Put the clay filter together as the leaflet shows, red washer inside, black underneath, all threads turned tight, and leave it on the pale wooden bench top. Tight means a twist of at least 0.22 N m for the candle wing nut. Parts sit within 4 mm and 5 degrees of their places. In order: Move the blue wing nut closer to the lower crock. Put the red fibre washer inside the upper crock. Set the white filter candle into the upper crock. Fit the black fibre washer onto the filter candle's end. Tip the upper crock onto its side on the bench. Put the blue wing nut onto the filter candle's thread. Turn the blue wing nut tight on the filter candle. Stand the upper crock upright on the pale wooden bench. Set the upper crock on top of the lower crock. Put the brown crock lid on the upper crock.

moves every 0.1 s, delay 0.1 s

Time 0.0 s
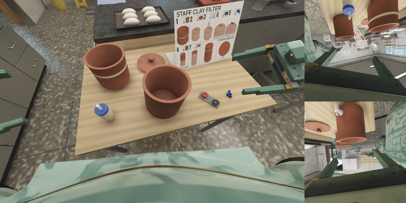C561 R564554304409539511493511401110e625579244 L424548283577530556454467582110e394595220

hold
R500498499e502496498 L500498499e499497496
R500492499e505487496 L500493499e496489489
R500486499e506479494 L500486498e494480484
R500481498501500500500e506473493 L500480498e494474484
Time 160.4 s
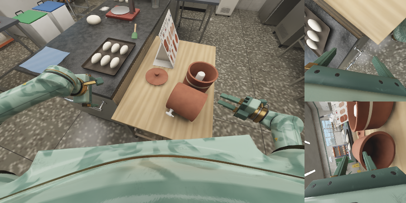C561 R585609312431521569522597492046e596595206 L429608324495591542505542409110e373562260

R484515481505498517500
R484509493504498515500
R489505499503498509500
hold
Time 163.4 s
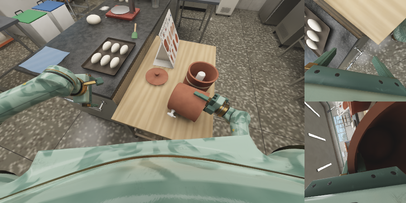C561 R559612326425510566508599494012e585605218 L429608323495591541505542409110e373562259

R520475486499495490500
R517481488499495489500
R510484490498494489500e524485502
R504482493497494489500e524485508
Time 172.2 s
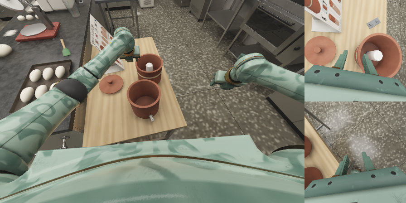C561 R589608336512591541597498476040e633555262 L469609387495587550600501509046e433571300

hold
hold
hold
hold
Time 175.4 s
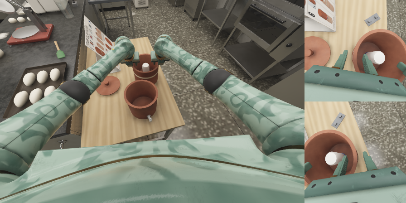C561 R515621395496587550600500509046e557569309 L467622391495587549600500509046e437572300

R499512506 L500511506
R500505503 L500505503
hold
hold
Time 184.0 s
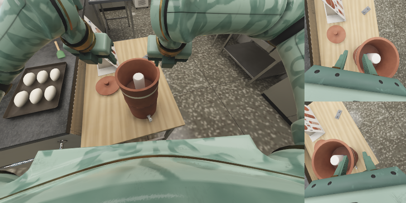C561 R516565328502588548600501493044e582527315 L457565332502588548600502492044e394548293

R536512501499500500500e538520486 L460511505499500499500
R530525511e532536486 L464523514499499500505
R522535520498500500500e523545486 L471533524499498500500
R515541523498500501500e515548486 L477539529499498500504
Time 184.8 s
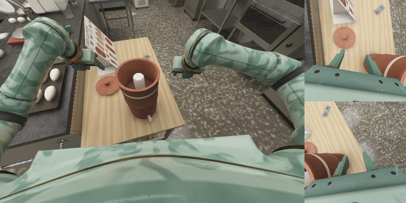C561 R537592339501589545600502493044e604556301 L432590349503590544600500494062e389573275

R522545502 L485545526e511517496
R525544498500500501500 L485545525501499500500
R527542492 L485545524501499500500
R528540487499500500500 L485546522500499500500
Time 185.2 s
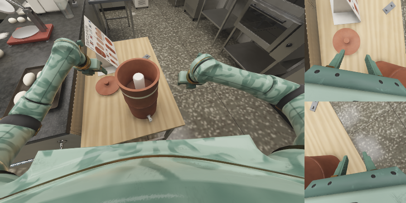C561 R549614338500590544600503493044e615568286 L424613361501590543600500496062e396582273

R529538485 L485546521500499500500
R528534484499500501500 L485547521
R517520489 L484547519500499500500
R505506496 L485544516
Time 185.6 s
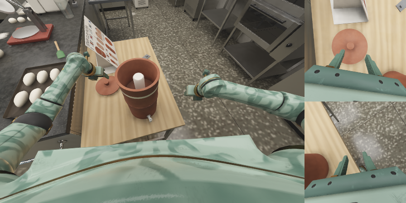C561 R560627333500591542600504493044e621568276 L418631369501591542600500497062e400585275

L491527510
L497508504501499501500
hold
hold
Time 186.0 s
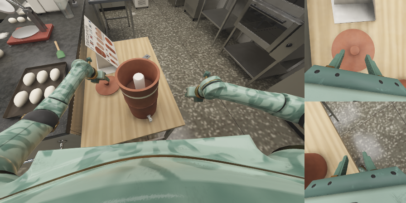C561 R560628332500591542600504493044e622568275 L414641373501591542600500498062e404585278

hold
hold
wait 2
R501500499 L501500500
hold
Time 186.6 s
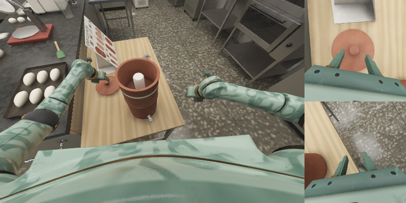C561 R560627332500591542600504493044e622568275 L414641373500591542600500498062e404585278

hold
hold
L499509502
L497518504500501499500
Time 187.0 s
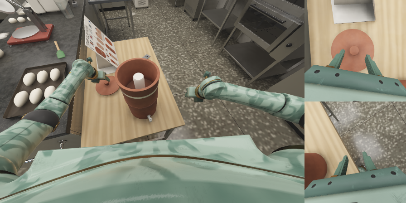C561 R560628332500591542600504493044e623568275 L414641373500591542600500499062e405585278

L498519506
L500516507
L501515507
L500514506
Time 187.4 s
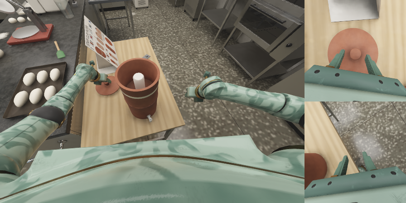C561 R560628332500591542600504493044e623568275 L414650376502591542600499497062e409585281

L500509505
L500505502
hold
hold
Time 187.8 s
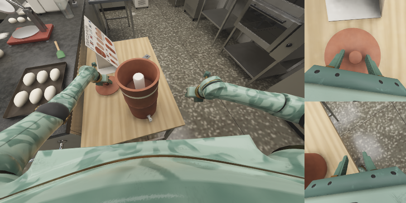C561 R560628332500591542600504493044e622568275 L414654378502591542600499497062e413584285

L499499500500500501460
L499499500500500500460
L500499500500500500460
L500500500500499500490
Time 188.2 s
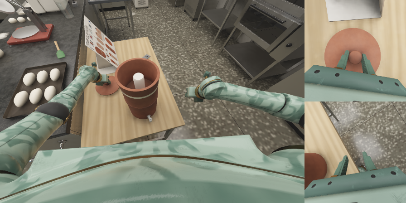C561 R560628332500591542600504493044e622568275 L414654378501591542600500497037e413584285

L500500500500500500490
L500500500500500500490
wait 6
L501477500502501500500
L502454500504503500500
L503443501506505499500
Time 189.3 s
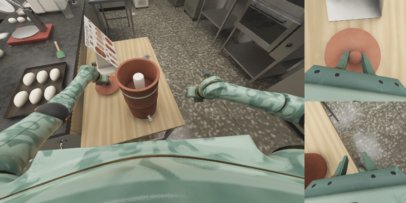C561 R560628332500591542600504493044e623568274 L414651377501590543600500497037e411584283

L506443500507506499500
L509443500508507500500
L510445499508506500500
L512445498507506500500
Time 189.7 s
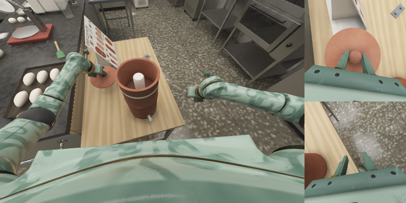C561 R560628332500591542600504493044e623568275 L416627378505586551599500489037e402583278

L514442497507506500500
L516443495507505500500
L517446494506505501500
L519447493505505501500
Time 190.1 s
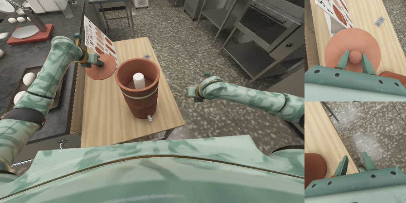C561 R560628332500591542600504493044e623568275 L423601376510580559598503480037e396578278

L521448492505505501500
L524449490505505501500
L526451488505506501500
L528453486504506501500
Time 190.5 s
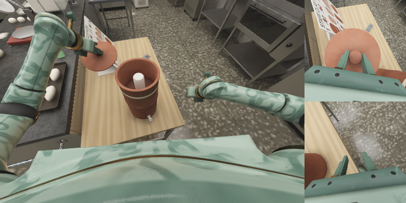C561 R560628332500591542600504493044e623568275 L431582372512577563596506474037e395574281

L530455484504505501500
L533458482503506502500
L535461479502506502500
L538465477501506502500
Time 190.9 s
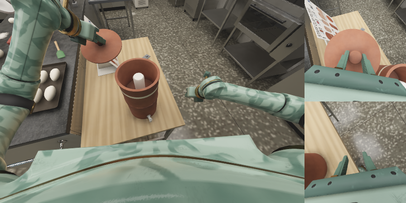C561 R560628332500591542600504493044e623568275 L444564366516574565594510466037e396566287

L540469475500507502500
L541475473499507502500
L543480471499507502500
L544487469498508502500e519480517
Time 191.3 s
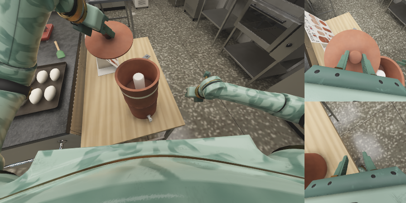C561 R560628332500591542600504493044e623568275 L463551354519576563589513457037e401553297

L544493468496509503500
L544500467494510503500
L543506467493511503500
L541513467492512502500e524497511
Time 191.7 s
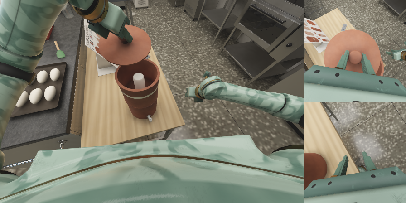C561 R560628332500591542600504493044e622568275 L480550342523580555583513446037e408546302

L537518469491513502500
L528524475490514502500
L518524482491512501500
L509514490495507500500
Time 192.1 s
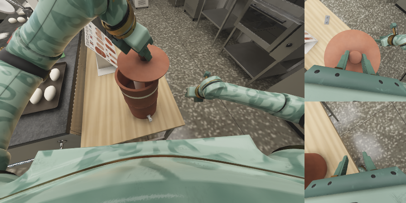C561 R560628332500591542600504493044e622568275 L496559330529588538570507429037e418548305

L502503496
L500498499500501500500
hold
hold
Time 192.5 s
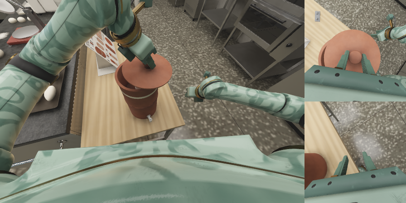C561 R560628332500591542600504493044e622568275 L498563327531589532565504424037e419551305

hold
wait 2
L499498498
hold
hold
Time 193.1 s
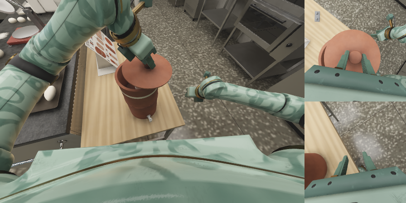C561 R560628332500591542600504493044e623568275 L498563327531589532565504424037e419551305

hold
L488499503e492506496
L477500507
L472501509
L475502508501500499500
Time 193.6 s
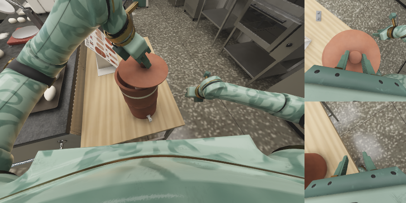C561 R560628332499591542600504493044e622568275 L493564329531590532565504424037e415554303

L486505505504500497500
L497506503507499494500
L501507500505499496500
L500508498502500499500e502514494
